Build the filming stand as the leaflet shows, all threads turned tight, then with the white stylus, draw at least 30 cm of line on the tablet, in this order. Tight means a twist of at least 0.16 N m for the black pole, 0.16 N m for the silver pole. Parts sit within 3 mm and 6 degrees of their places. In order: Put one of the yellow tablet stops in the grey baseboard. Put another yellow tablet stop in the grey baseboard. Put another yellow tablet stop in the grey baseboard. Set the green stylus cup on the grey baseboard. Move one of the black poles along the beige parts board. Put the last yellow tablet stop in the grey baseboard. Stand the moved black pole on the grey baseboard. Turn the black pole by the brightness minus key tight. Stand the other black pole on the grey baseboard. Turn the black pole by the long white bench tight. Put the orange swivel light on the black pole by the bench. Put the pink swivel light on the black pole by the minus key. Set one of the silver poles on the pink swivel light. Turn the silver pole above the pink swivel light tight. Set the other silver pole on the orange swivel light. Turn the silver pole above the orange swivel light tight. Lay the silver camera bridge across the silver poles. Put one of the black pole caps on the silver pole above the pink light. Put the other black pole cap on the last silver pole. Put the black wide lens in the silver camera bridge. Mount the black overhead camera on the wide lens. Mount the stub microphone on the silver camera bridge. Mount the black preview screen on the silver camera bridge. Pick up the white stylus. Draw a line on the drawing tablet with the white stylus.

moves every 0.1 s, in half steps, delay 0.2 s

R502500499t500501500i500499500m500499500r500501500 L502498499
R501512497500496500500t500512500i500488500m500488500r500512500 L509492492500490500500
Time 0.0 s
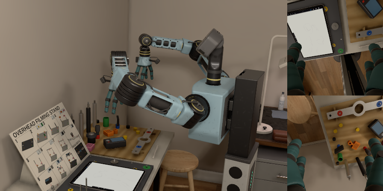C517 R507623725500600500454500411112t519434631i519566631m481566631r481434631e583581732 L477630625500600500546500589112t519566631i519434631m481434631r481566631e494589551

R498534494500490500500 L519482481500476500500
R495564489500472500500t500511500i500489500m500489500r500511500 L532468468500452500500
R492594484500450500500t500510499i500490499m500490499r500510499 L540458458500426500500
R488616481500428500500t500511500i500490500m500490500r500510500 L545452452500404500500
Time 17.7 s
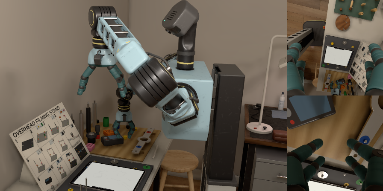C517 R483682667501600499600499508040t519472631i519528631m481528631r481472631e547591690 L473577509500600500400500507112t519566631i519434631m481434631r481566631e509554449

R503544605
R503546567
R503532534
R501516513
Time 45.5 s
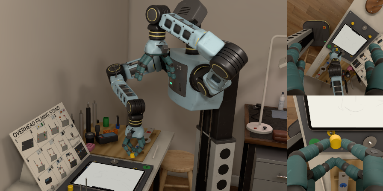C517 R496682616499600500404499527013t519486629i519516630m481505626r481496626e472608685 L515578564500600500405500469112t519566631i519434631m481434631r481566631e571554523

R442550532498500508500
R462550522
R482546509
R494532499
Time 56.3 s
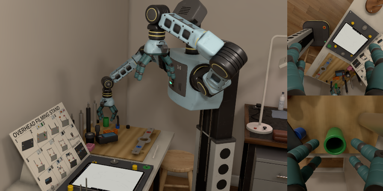C517 R454692749500600500404500526052t518466631i519534631m481534631r481466631e514591760 L515578564500600500405500469112t519566631i519434631m481434631r481566631e571554523

Rt500511500i500487500m500488500r500512500
Rt500507498i500487496m500489497r500511497
Rt500524489i500461479m500467482r500533482
R503496498t500538475i500445454m500454460r500546460
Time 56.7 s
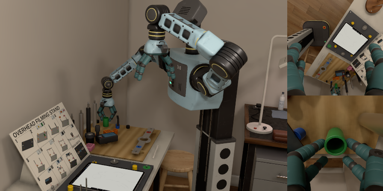C517 R454692749500600500404500526032t518477632i519525632m481520631r481480631e514591760 L515578564500600500405500469112t519566631i519434631m481434631r481566631e571554523

R506476494t500542470i500444446m500458456r500542456
R509454485t501543469i500443443m500462460r500538460
R524438456t501542471m500462461r500538461
R539434423t501541472i500442444
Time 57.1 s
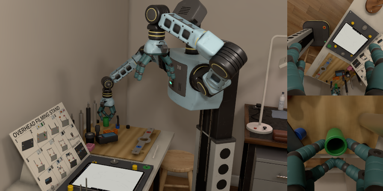C517 R454692749500600500403500526028t518479630i519523632m481505625r481496625e515591760 L515578564500600500405500469112t519566631i519434631m481434631r481566631e571554523

R552442396
R558452380e521498503
R560464371e506502501
R560472367e486504497
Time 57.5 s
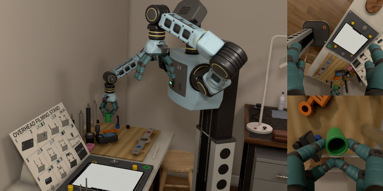C517 R459680738500600500404500526027t519481629i519524632m481505625r481496625e522589762 L515577564500600500405500469112t519566631i519434631m481434631r481566631e571554523

R555478363e463506490
R551484361t499541473i500442443
R546488359
R544490358
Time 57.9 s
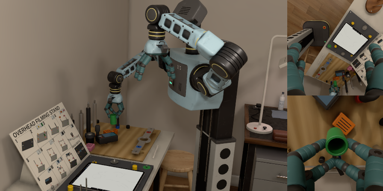C517 R468675715499600501404499526027t519481629i519524632m481505625r481496625e521590762 L515578564500600500405500469112t519566631i519434631m481434631r481566631e571554523

R544492358
R549494357
R556498360e381514410
R562500363
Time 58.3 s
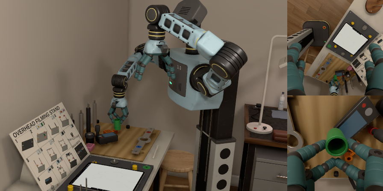C517 R475673693500600501404500526027t517481629i519524632m481505625r481496625e505591755 L515578564500600500405500469112t519566631i519434631m481434631r481566631e571554523

R568500369
R575500372
R581502375
R589506379
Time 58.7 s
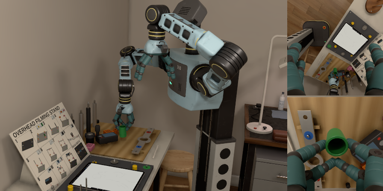C517 R485673666500600501404500526027t517481629i519524632m481505625r481496625e484594739 L515578564500600500405500469112t519566631i519434631m481434631r481566631e571554523

R591508383
R592510384e473538342
R586514386e489536346
R577516389t501540474i500442442e506536356
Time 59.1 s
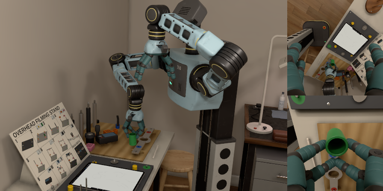C517 R499674645500600501404500526027t517481629i519524632m481505625r481496625e472601714 L515578564500600500405500469112t519566631i519434631m481434631r481566631e571554523

R558518409
R541520434
R522514464
R510508486
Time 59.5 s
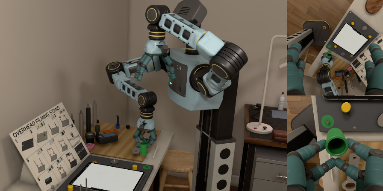C517 R511677626500600501404500526027t518481629i519524632m481505625r481496625e471607688 L515578564500600500405500469112t519566631i519434631m481434631r481566631e571554523

hold
hold
hold
hold
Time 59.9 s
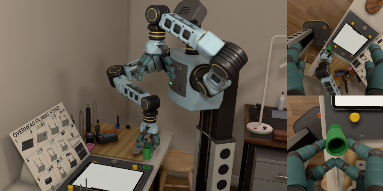C517 R514679621500600500404500526027t518481629i519524632m481505625r481496625e473609683 L515578564500600500405500469112t519566631i519434631m481434631r481566631e571554523

hold
R500500504
hold
hold
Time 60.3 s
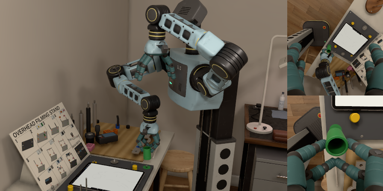C517 R514679621500600500404500526027t518481629i519524632m481505625r481496625e473610683 L515578564500600500405500469112t519566631i519434631m481434631r481566631e571554522

hold
R502520503502500506500
R505542504500500512500
R507550503500500512500
R506542501500500507500
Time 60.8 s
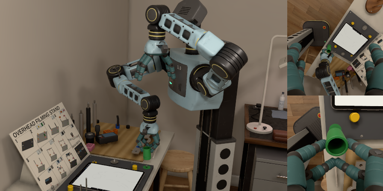C517 R514679621499600500404499526027t518481629i519524632m481505625r481496625e473610683 L515578564500600500405500469112t519566631i519434631m481434631r481566631e571554523

R501532502t501540475i500442441
R502528503
R500528504
R502526503
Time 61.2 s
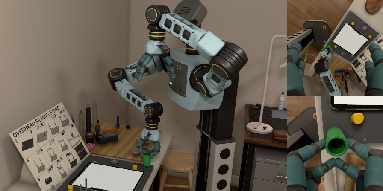C517 R515687621494600501404494526027t518481629i519524632m481505625r481496625e474613680 L515578564500600500405500469112t519566631i519434631m481434631r481566631e571554523

R501526502
R499530503
R499530503t499541472i500442445
R498524504
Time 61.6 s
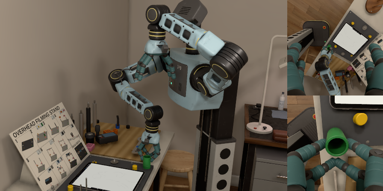C517 R515691621494600500404494526027t519481629i519524631m481505625r481496625e475614680 L515578564500600500405500469112t519566631i519434631m481434631r481566631e571554522

R498512504
R496502505
R496494505
R496490505
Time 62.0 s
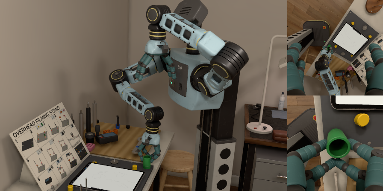C517 R515692621493600499404494526027t518483628i519526630m481505625r481496625e475615681 L516578564500600500405500469112t519566631i519434631m481434631r481566631e571554522

hold
hold
hold
R498492504t500523490i500460481m500477484r500523484
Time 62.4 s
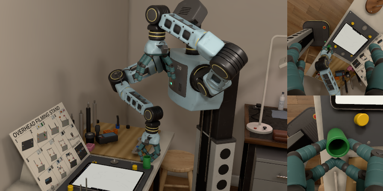C517 R515691621494600500404495526027t518482628i519525630m481505625r481496625e475615680 L515578564500600500405500469112t519566631i519434631m481434631r481566631e571554523

R498490504t500500499i500501500m500501500r500501500
Rt500498500i500503500m500502500r500498500
R499488506t500497499i500504499m500504500r500496500
R500476504t500491501i500511500m500516503r500483503
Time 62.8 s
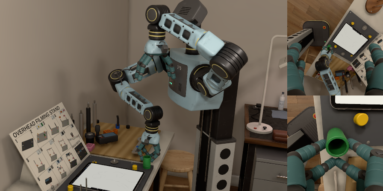C517 R515691621495600501404494526031t518479629i519526631m481506626r481495626e475615680 L515578564500600500405500469112t519566631i519434631m481434631r481566631e571554523

R497462507t500486501m500521504r500478504
R483444522t500486502i500505500m500521504r500479504
R466432543500498500500t500495501i500499500m500515503r500485503
R444418564500496500500i500498500r500491502
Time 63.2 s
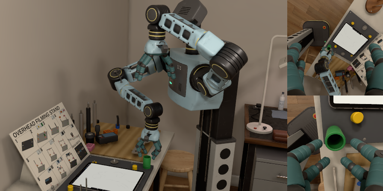C517 R514686622494600501404494526051t518468630i519535631m481521629r481479629e474613681 L515578564500600500405500469112t519566631i519434631m481434631r481566631e571554523

R429412578502492499500m500505501
R418408583502490499500
R411408583502488499500r500498500
R406410579502488499500
